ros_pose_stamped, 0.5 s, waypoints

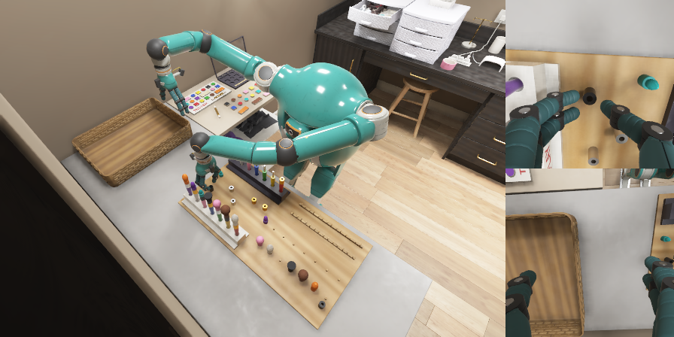R 416 -460 266, 0 0 -100, 0 100 0, 126, tips 0 -75 146, 12 74 147, -12 74 147. L 507 -175 57, 0 0 -100, -100 0 0, 24, tips 0 22 145, 12 -20 147, -12 -20 147. Base. Camera 881 430 955, -47 -45 -76, -67 74 -2
right_pose: {position: {x: 0.4157, y: -0.4597, z: 0.2658}, orientation: {x: -0.002, y: -1.000, z: 0.002, w: 0.001}}
right_gripper: {position: 0.1261}
right_thumb: {thumb_x: 0.0000, thumb_y: -0.0749, thumb_z: 0.1456}
right_index: {index_x: 0.0115, index_y: 0.0737, index_z: 0.1467}
right_middle: {middle_x: -0.0115, middle_y: 0.0737, middle_z: 0.1467}
left_pose: {position: {x: 0.5074, y: -0.1748, z: 0.0566}, orientation: {x: -0.706, y: 0.708, z: 0.000, w: 0.003}}
left_gripper: {position: 0.0244}
left_thumb: {thumb_x: 0.0000, thumb_y: 0.0216, thumb_z: 0.1455}
left_index: {index_x: 0.0115, index_y: -0.0203, index_z: 0.1468}
left_middle: {middle_x: -0.0115, middle_y: -0.0196, middle_z: 0.1466}
base: {forward: 0.0000, left: 0.0000, turn_left: 0.000}

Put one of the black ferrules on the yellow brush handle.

right_pose: {position: {x: 0.4156, y: -0.4596, z: 0.2659}, orientation: {x: -0.002, y: -1.000, z: 0.002, w: 0.001}}
right_index: {index_x: 0.0115, index_y: 0.0736, index_z: 0.1468}
right_middle: {middle_x: -0.0115, middle_y: 0.0736, middle_z: 0.1468}
left_pose: {position: {x: 0.5055, y: -0.1747, z: 0.0342}, orientation: {x: -0.706, y: 0.708, z: -0.001, w: 0.003}}
left_gripper: {position: 0.0246}
left_thumb: {thumb_x: 0.0000, thumb_y: 0.0224, thumb_z: 0.1454}
left_index: {index_x: 0.0115, index_y: -0.0204, index_z: 0.1467}
left_middle: {middle_x: -0.0115, middle_y: -0.0192, middle_z: 0.1466}
